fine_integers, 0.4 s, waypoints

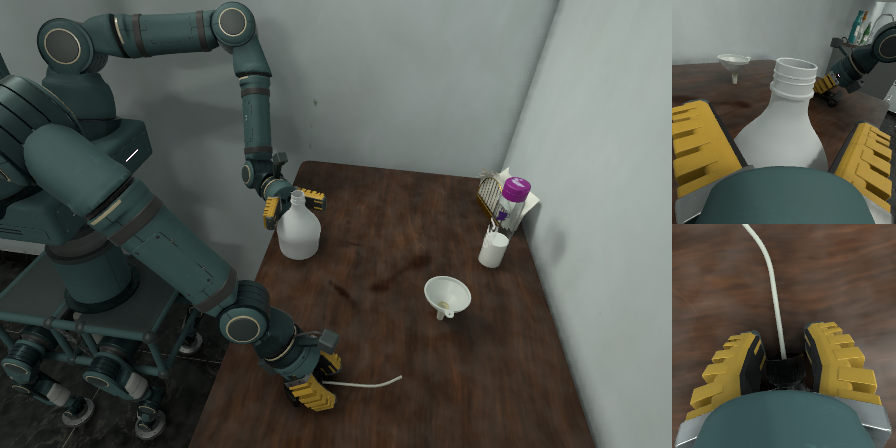R 734 -360 21, 62 0 -79, -1 -100 0, 37. L 622 -35 97, 66 -75 3, -75 -66 0, 87. Camera 774 -708 642, -8 77 -64, 99 14 4
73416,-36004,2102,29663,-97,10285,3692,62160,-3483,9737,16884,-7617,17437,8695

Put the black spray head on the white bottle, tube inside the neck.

73409,-36018,2102,29709,16,10421,4,62124,-3499,9728,16796,-7694,17373,4992
